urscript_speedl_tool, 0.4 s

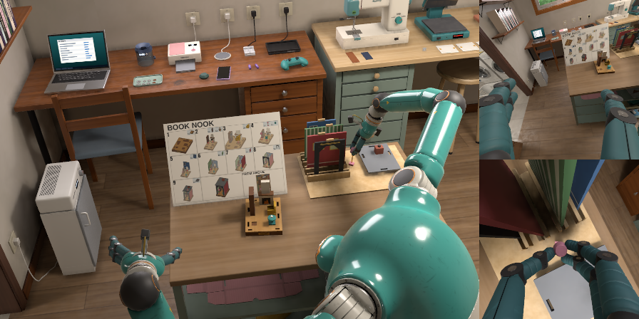R 354 1215 1671, -35 93 12, 31 -1 95, 10, tips 0 -14 145, 12 17 147, -12 10 146. L -277 881 875, -16 43 89, 96 26 4, 126, tips 0 75 145, 12 -74 147, -12 -74 147. Base. Camera 2152, -4 59 80, 100 7 0

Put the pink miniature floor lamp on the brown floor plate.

speedl(in_tool([0.003, 0.000, -0.007, 0.00, 0.00, 0.00]), a=5) # right
rq_move(255) # right
set_thumb([0.000, 0.000, 0.000]) # right
set_index([0.000, 0.000, 0.000]) # right
set_middle([0.000, 0.002, 0.002]) # right
speedl(in_tool([0.000, 0.000, 0.000, 0.00, 0.00, 0.00]), a=5) # left
rq_move(0) # left
set_thumb([0.000, 0.000, 0.000]) # left
set_index([0.000, 0.000, 0.000]) # left
set_middle([0.000, 0.000, 0.000]) # left
set_base([0.000, 0.000, 0.000])
